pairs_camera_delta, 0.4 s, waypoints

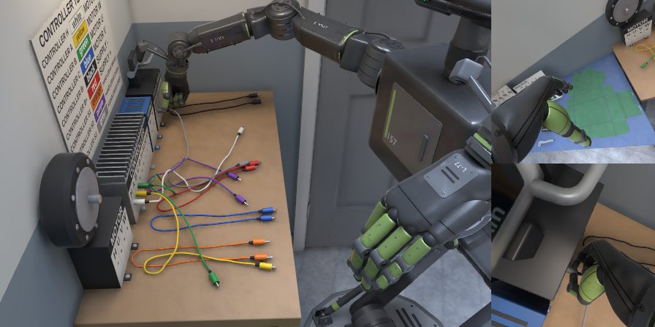R -246 -151 1360, -26 96 10, 1 -10 100, 1, tips 15 36 106, 18 58 108, 7 45 63, -10 43 55, -22 42 51. L 180 100 510, 2 78 63, 96 -18 19, 96, tips 15 12 123, 21 -106 124, 4 -106 125, -13 -107 122, -28 -104 102. Base. Camera 1634, -2 -78 -63

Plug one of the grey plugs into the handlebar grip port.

R: position x=-11 y=+0 z=-3 rotation rx=+0.1 ry=+0.8 rz=+0.3 grip=-1 thumb thumb_x=+6 thumb_y=+20 thumb_z=-12 index index_x=+4 index_y=-19 index_z=-15 middle middle_x=+0 middle_y=-1 middle_z=+0 ring ring_x=-1 ring_y=+0 ring_z=+0 little little_x=+0 little_y=+0 little_z=+0 | L: position x=-1 y=+0 z=+0 rotation rx=+0.0 ry=+0.1 rz=-0.1 thumb thumb_x=+0 thumb_y=+0 thumb_z=+0 middle middle_x=+0 middle_y=+0 middle_z=+0 | base forward=+0 left=+1 turn_left=+0.1
